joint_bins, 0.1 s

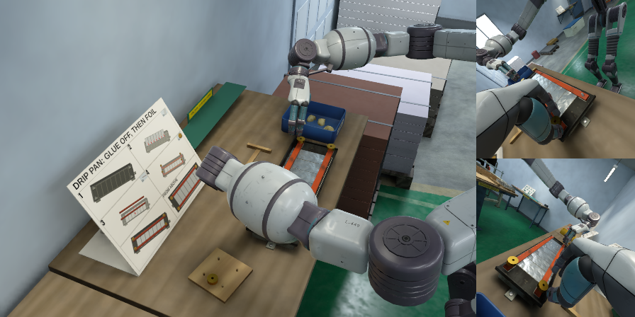R joints 89 39 -71 82 121 -68 -70, 731 -66 103, -6 27 -96, -17 94 28, 35, tips 21 31 153, 29 85 155, 6 86 155. L joints 98 54 -83 77 120 -84 -92, 715 333 80, 0 0 -100, 37 93 0, 18, tips 21 -39 153, 30 -79 155, 5 -76 155. Torso joints 485. Base. Camera 425 1113 962, 31 -71 -64, -92 -40 0

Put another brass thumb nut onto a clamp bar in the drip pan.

128 128 128 128 128 128 128 74 128 128 128 128 128 128 128 128 128 128 128 127 129 128 129 128 7 128 128 128 128 128 128 128 128 128 128 128 128 128
